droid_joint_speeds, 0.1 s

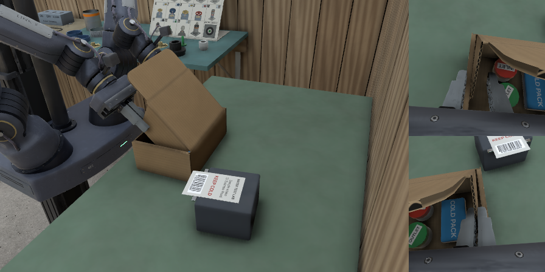R joints -46 8 -5 134 -85 37 102, 406 -61 130, 74 9 -66, 9 -100 -4, 2. L joints 0 -2 37 141 -82 45 104, 380 146 130, 75 10 -66, 16 -99 3, 26. Torso joints 388. Base. Camera 892 -554 525, -46 71 -54, 85 52 -4

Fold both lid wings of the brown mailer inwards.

[0.00, 0.00, 0.00, 0.00, 0.00, 0.00, 0.00, 1.00, -0.02, -0.04, 0.01, 0.00, 0.07, 0.01, -0.04, 0.75, 0.000, 0.000, 0.000, 0.00]
